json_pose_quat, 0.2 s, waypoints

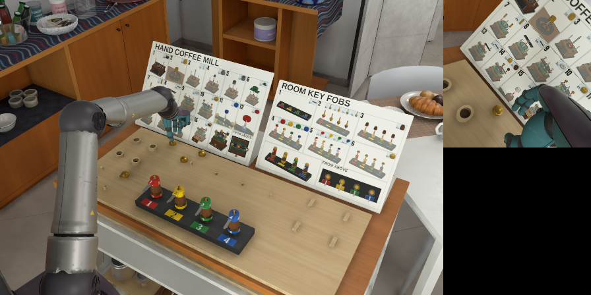R 651 357 904, 0 -1 -100, 88 48 -1, 39, tips 15 20 125, 23 74 125, 6 74 125, -10 40 66, -22 39 59. Base. Camera -104 -610 1783, 56 55 -61, 69 -72 -1
{"arm": {"position": [0.651, 0.357, 0.904], "rotation": [0.001, 0.510, 0.860, -0.004], "gripper": 0.039, "thumb": [0.015, 0.020, 0.125], "index": [0.023, 0.074, 0.125], "middle": [0.006, 0.074, 0.125], "ring": [-0.010, 0.040, 0.066], "little": [-0.022, 0.039, 0.059]}, "base": [0.000, 0.000, 0.000]}

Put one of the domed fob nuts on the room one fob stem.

{"arm": {"position": [0.664, 0.392, 0.880], "rotation": [-0.002, 0.494, 0.870, 0.000], "gripper": 0.038, "thumb": [0.015, 0.019, 0.125], "index": [0.023, 0.073, 0.126], "ring": [-0.010, 0.040, 0.065], "little": [-0.021, 0.040, 0.059]}}
